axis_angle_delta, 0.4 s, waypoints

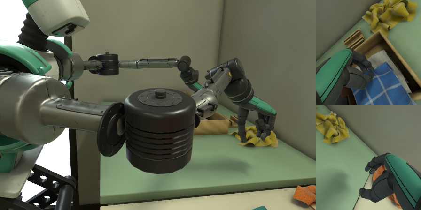R 677 -96 117, 9 1 -100, 98 15 9, 45, tips 14 17 124, 24 77 125, 7 77 125, -10 40 66, -21 39 60. L 664 291 66, -17 1 -99, -99 0 17, 0, tips 16 -45 121, 23 -59 125, 6 -57 124, -10 -43 56, -22 -42 51. Base. Camera 261 -688 377, 22 94 -26, 98 -21 4

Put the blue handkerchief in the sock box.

right position: 0.0 0.0 0.0; gripper: 4.5; thumb: 0.0 0.0 0.0; index: 0.0 0.0 0.0; middle: 0.0 0.0 0.0; ring: 0.0 0.0 0.0; little: 0.0 0.0 0.0
left position: 1.0 -0.3 -0.5; rotation: -0.35 -0.94 0.01 1.0; thumb: 0.1 -0.8 -0.3; index: -0.1 0.6 -0.2; middle: 0.0 0.5 -0.2; ring: 0.0 0.0 0.0; little: 0.0 0.0 0.0
base: 0.0 0.0 0.0
